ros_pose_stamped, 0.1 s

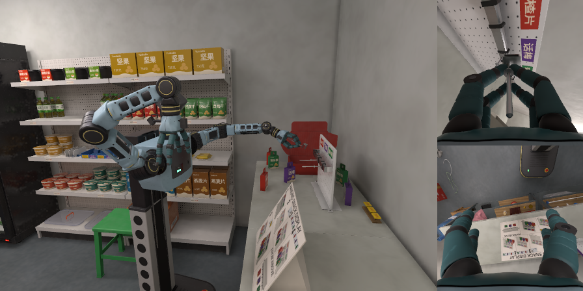R 302 -364 463, 0 0 -100, 0 100 0, 112, tips 19 -66 131, 19 66 131, -19 66 131, -19 -66 131. L 636 504 300, 89 -24 -38, 37 -10 92, 0, tips 19 6 131, 19 -11 131, -19 -6 130, -19 6 130. Base. Camera 740 -1082 701, -35 90 -25, 93 35 -4
right_pose: {position: {x: 0.3023, y: -0.3644, z: 0.4625}, orientation: {x: 0.000, y: -1.000, z: 0.000, w: 0.001}}
right_gripper: {position: 0.1117}
right_thumb: {thumb_x: 0.0186, thumb_y: -0.0659, thumb_z: 0.1312}
right_index: {index_x: 0.0186, index_y: 0.0657, index_z: 0.1312}
right_middle: {middle_x: -0.0186, middle_y: 0.0657, middle_z: 0.1312}
right_ring: {ring_x: -0.0186, ring_y: -0.0657, ring_z: 0.1312}
left_pose: {position: {x: 0.6356, y: 0.5044, z: 0.2999}, orientation: {x: 0.660, y: 0.506, z: 0.337, w: 0.442}}
left_gripper: {position: 0.0004}
left_thumb: {thumb_x: 0.0186, thumb_y: 0.0058, thumb_z: 0.1313}
left_index: {index_x: 0.0186, index_y: -0.0108, index_z: 0.1310}
left_middle: {middle_x: -0.0186, middle_y: -0.0063, middle_z: 0.1305}
left_ring: {ring_x: -0.0186, ring_y: 0.0059, ring_z: 0.1305}
base: {forward: 0.0000, left: 0.0000, turn_left: 0.000}

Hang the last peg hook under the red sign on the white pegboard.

right_pose: {position: {x: 0.3025, y: -0.3644, z: 0.4624}, orientation: {x: 0.000, y: -1.000, z: 0.000, w: 0.001}}
left_pose: {position: {x: 0.6721, y: 0.5359, z: 0.2948}, orientation: {x: 0.543, y: 0.537, z: 0.455, w: 0.458}}
left_gripper: {position: 0.0000}
left_thumb: {thumb_x: 0.0186, thumb_y: 0.0008, thumb_z: 0.1291}
left_index: {index_x: 0.0186, index_y: -0.0018, index_z: 0.1272}
left_middle: {middle_x: -0.0186, middle_y: -0.0001, middle_z: 0.1277}
left_ring: {ring_x: -0.0186, ring_y: -0.0002, ring_z: 0.1277}
base: {forward: 0.0001, left: 0.0000, turn_left: 0.000}
